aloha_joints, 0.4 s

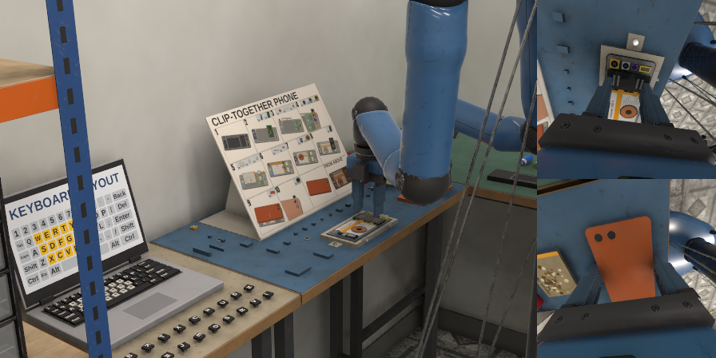R joints 14 -15 114 0 -99 -104, 331 -280 13, 0 0 -100, -100 1 0, 78. L joints -40 -1 106 0 -105 130, 345 -8 45, 0 0 -100, -100 1 0, 44. Torso joints 771. Base. Camera -529 1428 706, 60 -73 -33, -78 -62 -3
[-0.702, -0.020, 1.856, -0.001, -1.836, 2.265, 0.47, 0.248, -0.270, 1.992, -0.001, -1.721, -1.814, 0.83, 0.771, 0.000, 0.000, 0.000]

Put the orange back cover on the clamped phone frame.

[-0.462, 0.008, 1.906, -0.001, -1.914, 2.027, 0.47, 0.235, -0.268, 2.042, 0.000, -1.774, -1.801, 0.77, 0.771, 0.000, 0.000, 0.000]
